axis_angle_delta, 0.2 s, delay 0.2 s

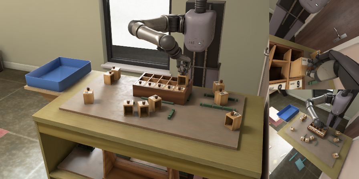R 418 4 161, 0 2 -100, -74 67 1, 5, tips 14 30 105, 21 48 105, 7 48 105, -8 36 47. Base. Camera 1660 297 721, -81 -37 -46, -40 92 -3

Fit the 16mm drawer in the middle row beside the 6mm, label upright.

position: 0.0 -0.1 -0.2; gripper: 0.0; thumb: 0.1 1.8 -0.7; index: -0.3 -0.9 -0.3; middle: -0.2 -1.0 -0.5; ring: 0.0 0.0 0.0
base: 0.0 0.0 0.0
